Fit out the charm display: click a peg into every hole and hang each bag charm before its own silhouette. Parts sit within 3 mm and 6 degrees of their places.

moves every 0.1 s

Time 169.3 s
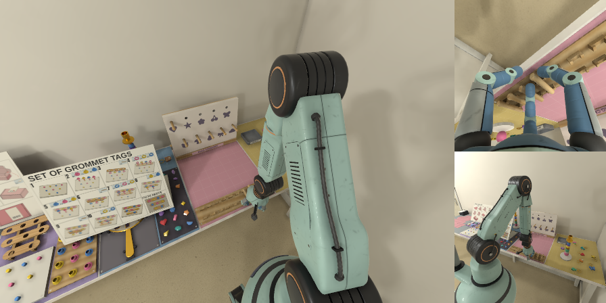C547 R530686342491597521431479569028t500477646i519511646m481511646e535539323 E475547

R500503499
hold
hold
Rt500505500i496498500m505497500
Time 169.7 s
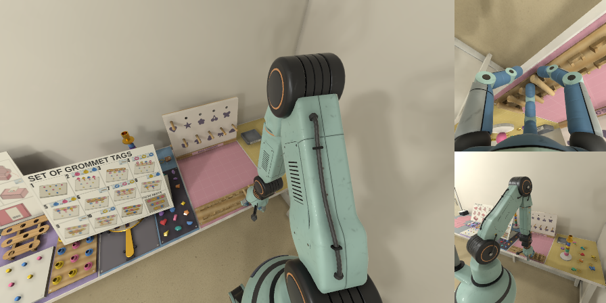C547 R530687342491597521431479569028t500478646i519511646m481511646e535540324 E475547

Rt500503500i499500500m501499500
Rt500504499i495497498m506497498
Rt500504500i496498500m504498500
Ri497498501
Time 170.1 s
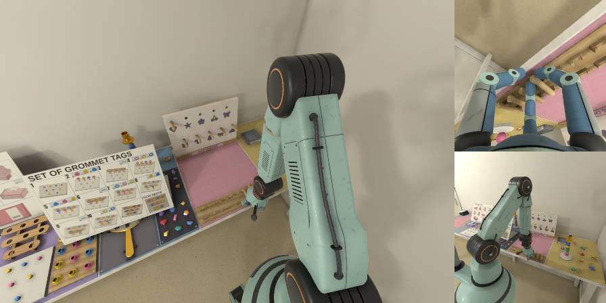C547 R530687342491597521431479569019t500482646i515509645m485509646e535540324 E475547

Rt500503501i498499501
Rt500504500i502501500m499501500
Rt500501500i499499499m501499499
Rt500502498i494497497m505497497
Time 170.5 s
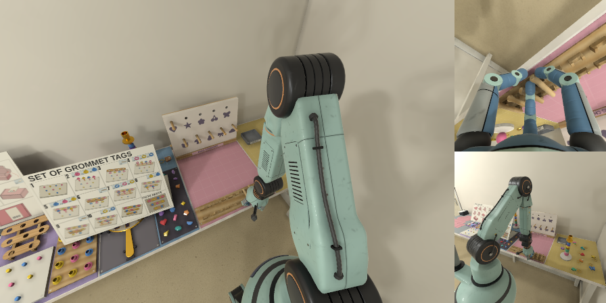C547 R530687342491597521431479569016t500486646i515508646m485508646e535540324 E475547

Rt500505497i490494496m510494496
Rt500506497i488494495m511494495
Rt500505498
Rm510497495
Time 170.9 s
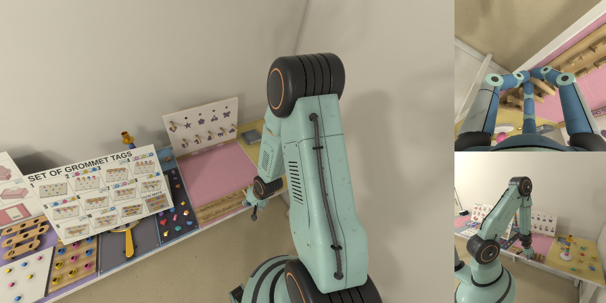C547 R530687342491597521431479569008t500491644i513504645m487504645e535540324 E475547

hold
hold
hold
R500494501
R499487502500501499500
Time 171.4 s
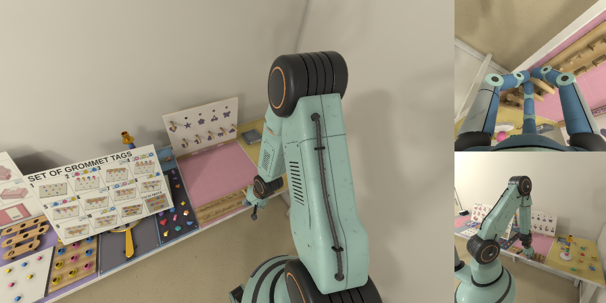C547 R530685342491597521431479569008t500491644i513504645m487504645e535539322 E475547

R497479506501501498500i490498495
R494473512501500498500
R487469519501501497500
R480468524500502496500
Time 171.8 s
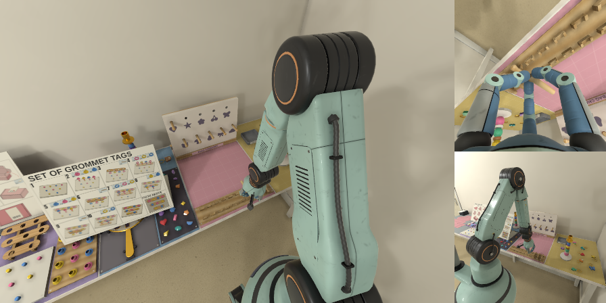C547 R526673349495597522431481570008t500491644i513504645m487504645e534530312 E475547

R471467528499501497500m511498495
R464467531499501498500
R460468531499501498500
R459470530499501499500t500501499
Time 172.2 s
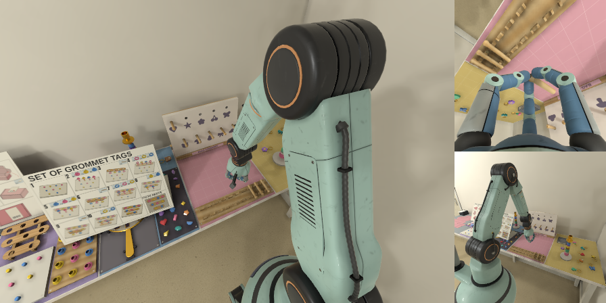C547 R510659362499598520432484572008t500491644i513504645m487504645e529525304 E475547

R459470531499502500500
R459470531
R458470530499501501500
R458470530498501501500
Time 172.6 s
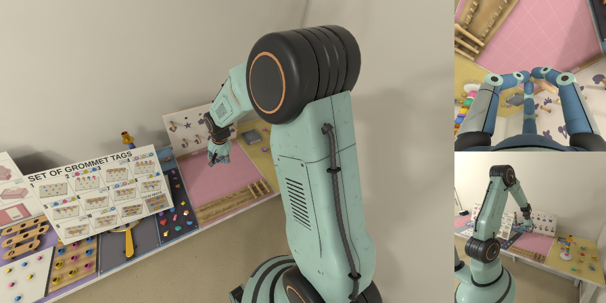C547 R492645375499598518434486573008t500491643i513504645m487504645e524527304 E475547

R458470530498501502500
R459471530499501502500i490499495
R459472531499501503500
R460473532499501503500
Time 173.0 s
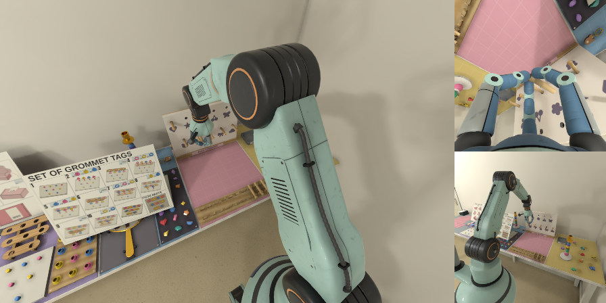C547 R473632388496599515435486575008t500491643i513504645m487504645e517533310 E475547

R464477532500501503500m510497495
R470482530500501503500
R480490523500501502500
R488495516501501502500
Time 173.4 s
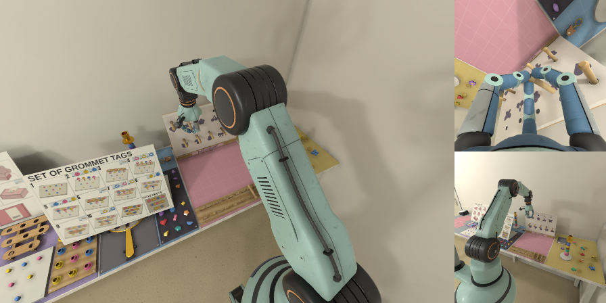C547 R462626399494599514437485576008t500491643i513504645m487504645e511543317 E475547

R495498508
hold
Ri489500496
Rm511497495
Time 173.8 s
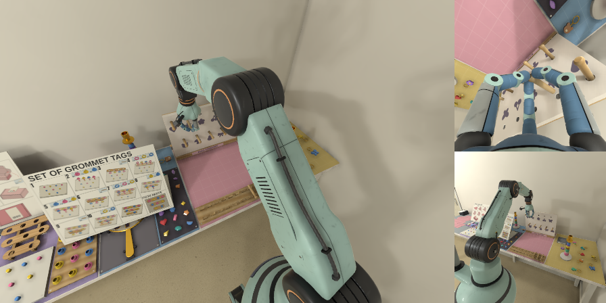C547 R461625400493599515437484576008t500491643i513504645m487504645e510544319 E475547

hold
R499499502502499501500
R498498505504499502500t500501500
R497498507504499502500
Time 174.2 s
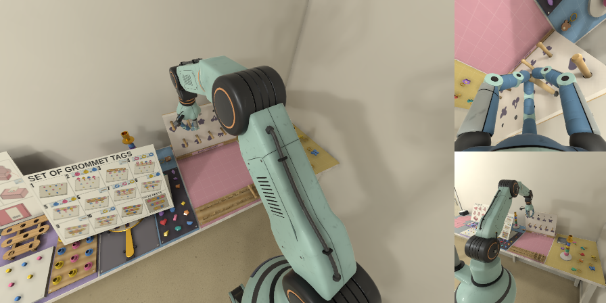C547 R460625401491598519437480575008t500491643i513504645m487504645e511544318 E475547

R497498508
R497499507
R497500506
R498500503501500500500
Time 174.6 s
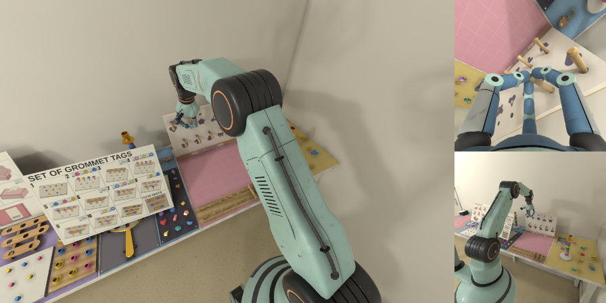C547 R459624404490598520436479574008t500491644i513504645m487504645e510545319 E475547

hold
hold
hold
R499500504t500503498i487497494m513496493
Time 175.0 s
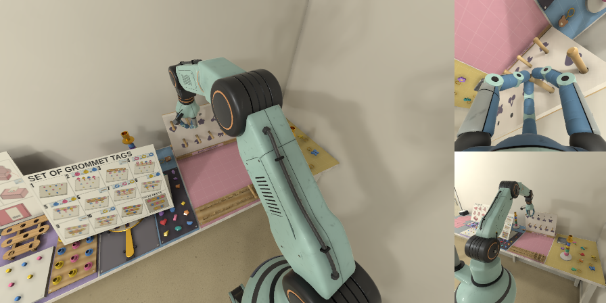C547 R459624404490597520436478574008t500491644i512504645m487504645e510545319 E475547

R497500507t500506497i483495491m518493490
R496500509t500507496i482494490m519493489
R495499510i482495490
R496499509
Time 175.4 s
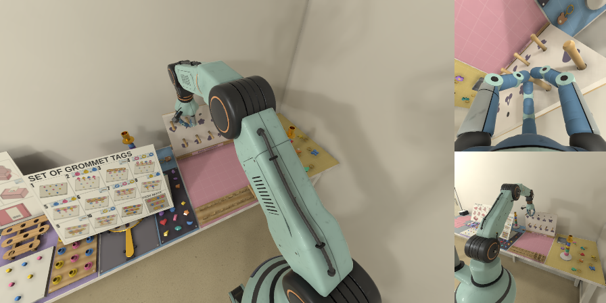C547 R457624408490598520436479574007t500490644i512502645m488502645e508549322 E475547

R495498510i482498491m518496490
R496499509
Rt500512494i484499492m515499492
Ri485496492m516498492
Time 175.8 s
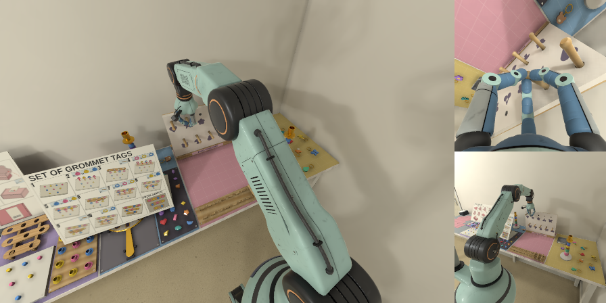C547 R457624409490598519436479574007t500485646i509502643m489499644e508552324 E475547

hold
hold
R500501502
R501500498t500511495i490497495m511498494
R502498497t500503499i497498498m504499498
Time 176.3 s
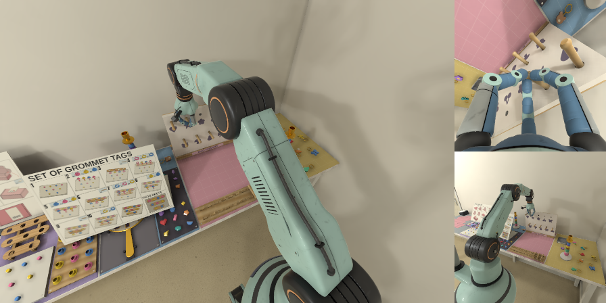C547 R457624408490597520437478574006t500487645i508504644m489500645e508550322 E475547

R503497496t500498501i501499500m500499500
R502497497t500495501i503499500m498500500
R501499498t500494501i503500500m497501500
Rt500497500m497501500
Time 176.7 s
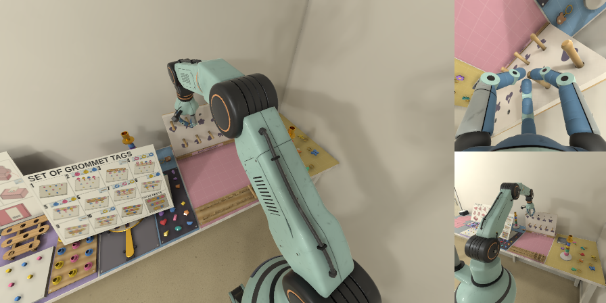C547 R458623407490597520436478574012t500482646i511503644m487500644e509548321 E475547

Rt500499500i503503501m496504501
Rt500499500i504504502m497506502
R500499500t500495500i507506502m494509501
R501493498i507506502m495508501
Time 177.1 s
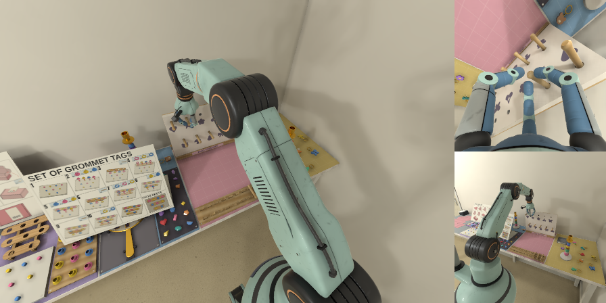C547 R458622407490597520436478574022t500479646i516508645m483507646e509548321 E475547

R503487496t500497500i505504501
R505488494500498500500m499503501
R507494493500495500500
R516507490499491498500
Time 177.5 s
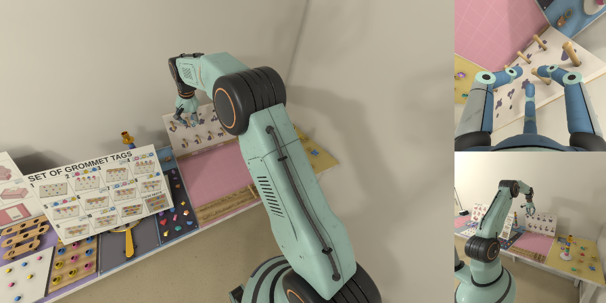C547 R461619404489597520432478570029t500477646i519511646m481511647e511544319 E475547

R527519485497488496500
R537529480495487495500
R544534477494486495500
R546536475494487495500
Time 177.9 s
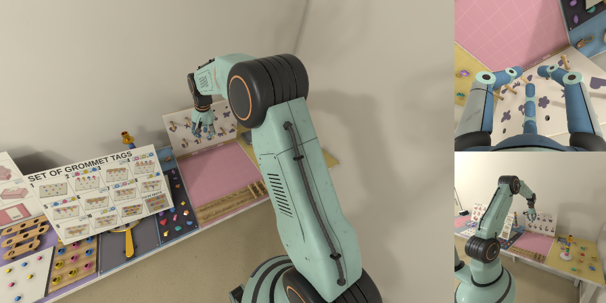C547 R478632395493599511418488556029t500477646i520511646m481511647e517538316 E475547

R546536475494488495500
R546537474495488496500
R545536475495489496500
R546536475495489496500
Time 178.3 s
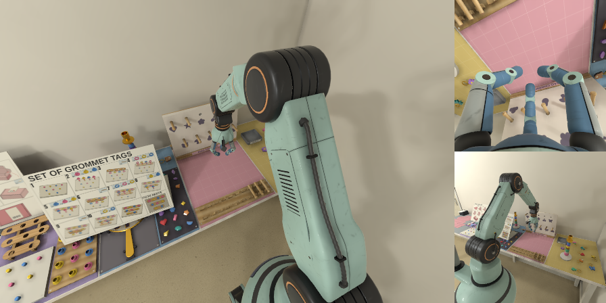C547 R498648384498600503409496542029t500477646i520511646m481511647e524535316 E475547

R546537474495489497500
R545537474496488497500
R544538474496488497500
R542540474496488498500
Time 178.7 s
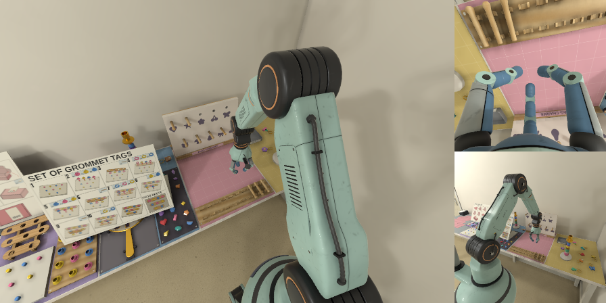C547 R516663374501600498404501527029t500477646i520511646m481511647e530536319 E475547

R538541476497488499500
R528538480498488499500
R518534485499490499500
R510527491500494500500
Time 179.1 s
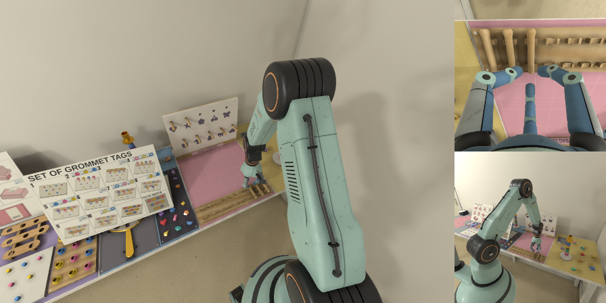C547 R529682364503600495400503509029t500477646i520511646m481511647e533542326 E475547

R504519493
R503511491
R505503490
R506493494502503499500
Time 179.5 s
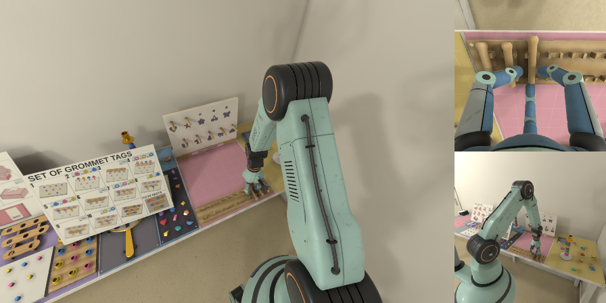C547 R531685361503600496400503508029t500477646i520511646m481511647e534544328 E475547

R508487497503507498500
R512488497505512498500
R516492495508516498500
R516496491510519500500
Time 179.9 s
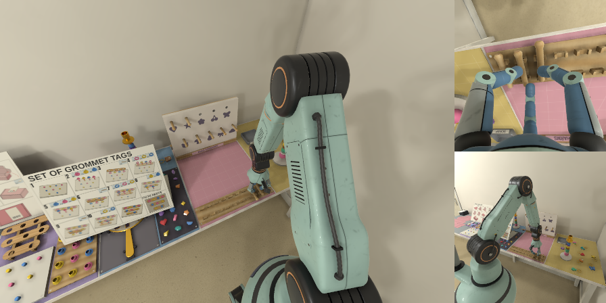C547 R537681359505600505404504528029t500477646i520511646m481511647e536539323 E475547

R515499489511521501500
R509500485511523505500
R501499481510524510500
R498498479507521511500
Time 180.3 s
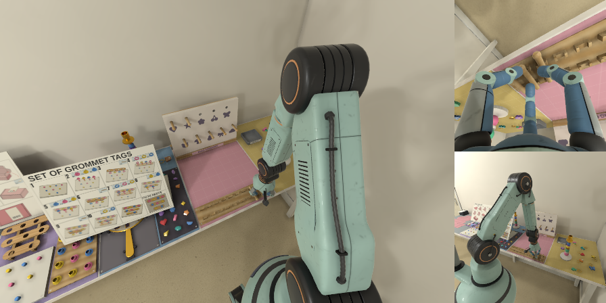C547 R540680352499598519420488559029t500478646i520511646m481511647e540535320 E475547

R495500480504517512500
R495506484501511509500
R499511488499504505500
R501510493
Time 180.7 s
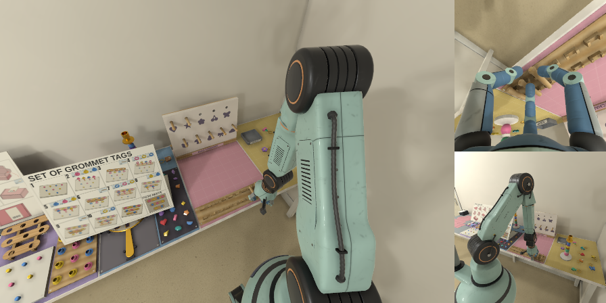C547 R539683346491597521430479568029t500478646i520511646m481511647e542536321 E475547

R501505498499500501500
hold
hold
R500504499500502500500
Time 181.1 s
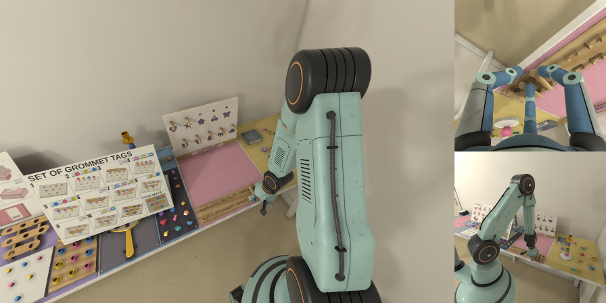C547 R539684346490597521430479568029t500478646i520511646m481511647e542537322 E475547

R499508499500503500500
R499508500
R499506500
hold
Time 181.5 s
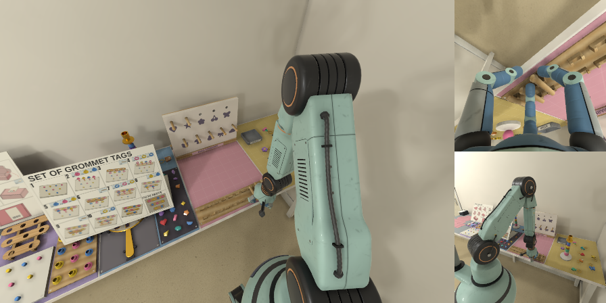C547 R538687346491597521432479570029t500478646i520511646m481511647e542540325 E475547

R500501500
hold
Rt500511500i490495500m509495500
Rt500502499i497499499m504498498
Rt500503500i497499500m504498500
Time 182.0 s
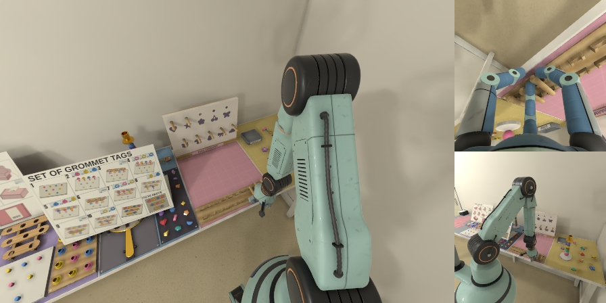C547 R538687346491597521432479570018t500484646i515508646m485509647e542540325 E475547

Rt500504500i498499500
Rt500503501i501501501m499501501
Rt500504500
Rt500500499i498499499m503498499
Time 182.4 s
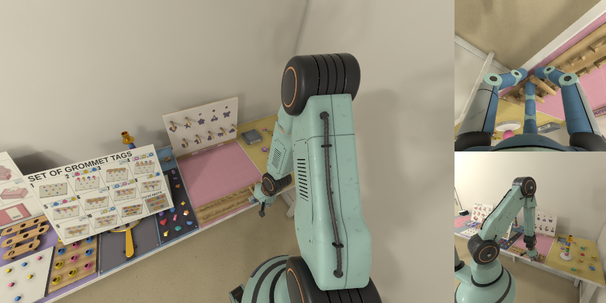C547 R538687346491597521432479570017t500486647i516509647m485509647e542540325 E475547

Rt500504498i492496497m508495497
Rt500507497i488493495m512493495
Rt500507497i489494494m511494494
hold
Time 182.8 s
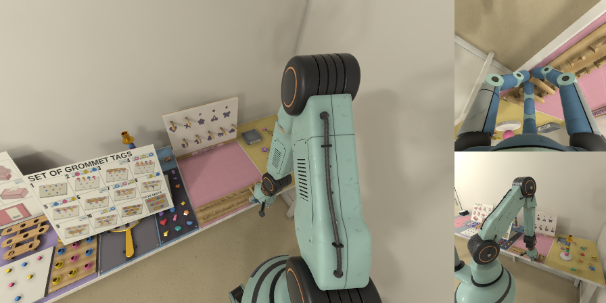C547 R538687346491597521432479570009t500491644i513505646m487505646e542540325 E475547

hold
hold
hold
R500493500500500499500
R499484502501500499500
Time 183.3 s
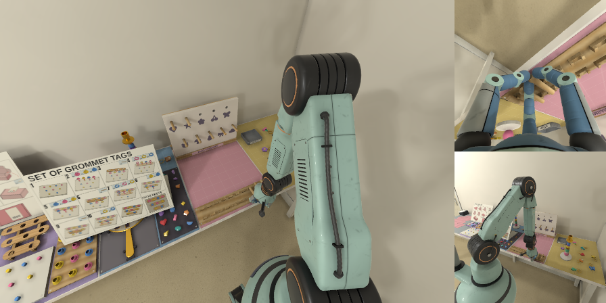C547 R538686346492597521432479570008t500491644i513505645m487505645e542539324 E475547

R496476508502501498500
R493471516502501496500i489498496
R485466524502501495500
R476462530502501495500
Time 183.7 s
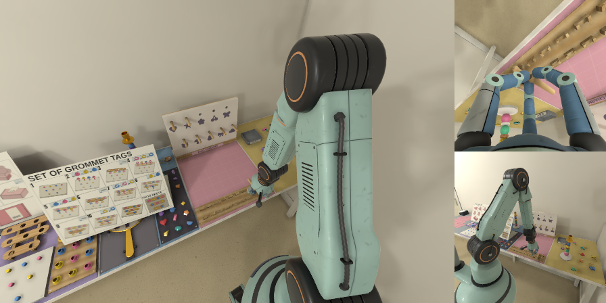C547 R535673352497597524432480570008t500491644i513505646m487505645e538529313 E475547

R468463533502502497500i489498495m510498495
R463464536501502498500
R461466537
R460466537500501500500
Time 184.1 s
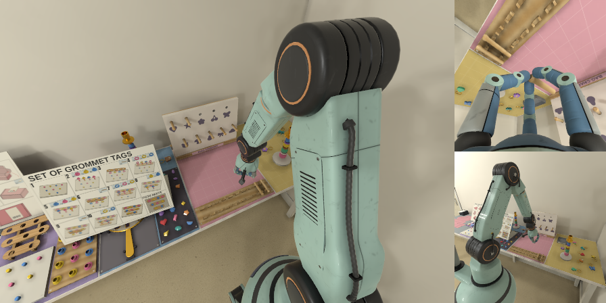C547 R519657367501597525432482571008t500491644i513505646m487505645e532525305 E475547

R459466537
R460467536500501501500t500502499
R460468536499501503500
R460468536499501504500
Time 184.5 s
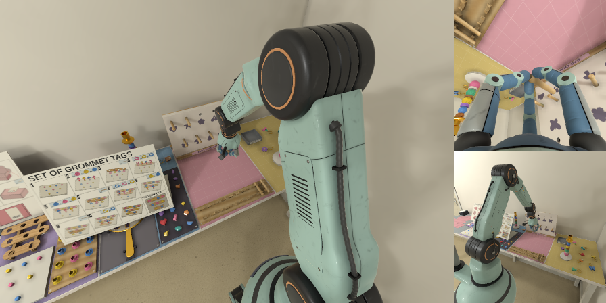C547 R501642383499597524434482573008t500491644i513505646m487505645e527527306 E475547

R460468537499500504500
R461469538499500504500
R465474538499500505500i488499495
R469480536499500505500
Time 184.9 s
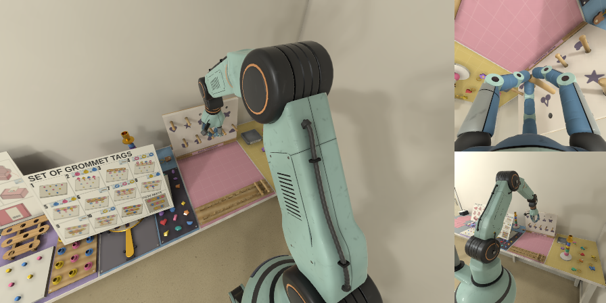C547 R486630397495597522435480574008t500491644i513505646m487505645e522534313 E475547

R479488528500500504500
R488494518500500503500
R495497509
hold
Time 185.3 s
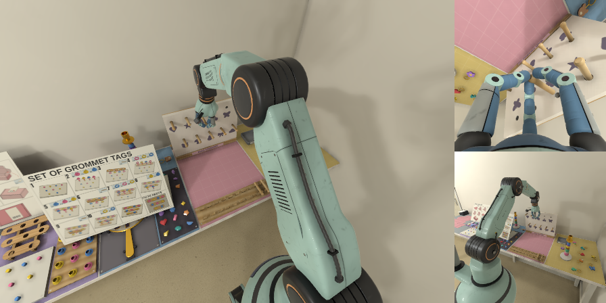C547 R477625408490597520436478574008t500491644i513505646m487505645e519541319 E475547

hold
hold
R499499503501499500500
R497499506501498500500
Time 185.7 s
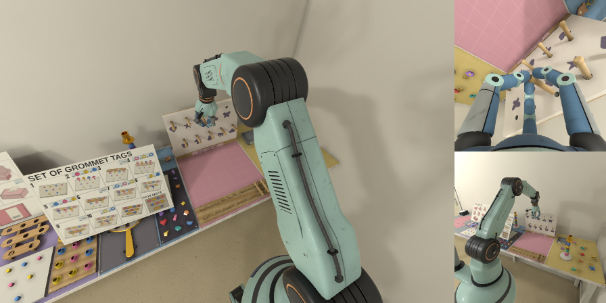C547 R477625408489597521436477573008t500491644i513505646m487505645e519541319 E475547

R496500508500498500500
R496500508i488498494
R497500507
R498500505
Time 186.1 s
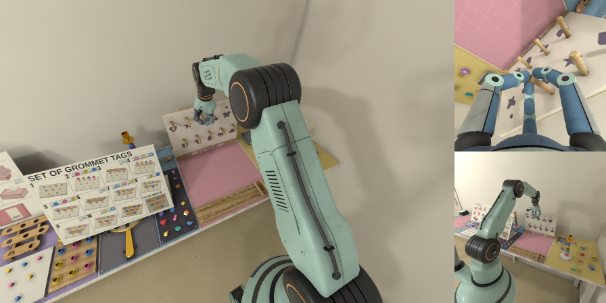C547 R476625411489597521434477572008t500491644i513505646m487505645e518544322 E475547

R499500503
Rm511497495
hold
Ri488499495
Rt500503498i486498493m513496494
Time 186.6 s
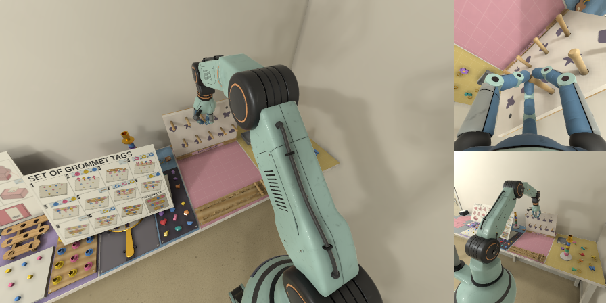C547 R475625412489597521435477572008t500491644i513505645m487505645e518544323 E475547

R499500503t500507496i482495490m518493490
R497500507t500508496i481494489
R496499509
R495499510t500506497m519493490
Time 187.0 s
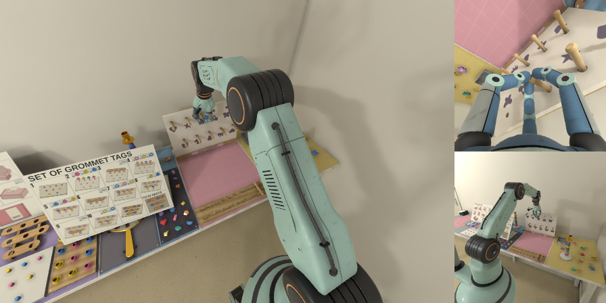C547 R474625415489597520434478572007t500492644i512504645m487504645e517547324 E475547

R495499510
R495499510t500509496i481497490m518496491
R496499509t500510495
Ri483495490m517496490
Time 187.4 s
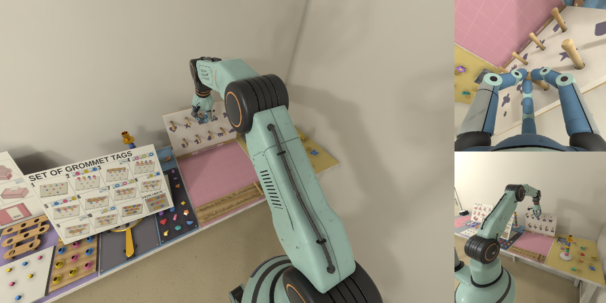C547 R473624417489597520435478572007t500485647i508505644m489500644e515550327 E475547

Rt500514492i486493491m516497491
Ri490492494
hold
R500501502
R501501498t500512494i493495495m511498494
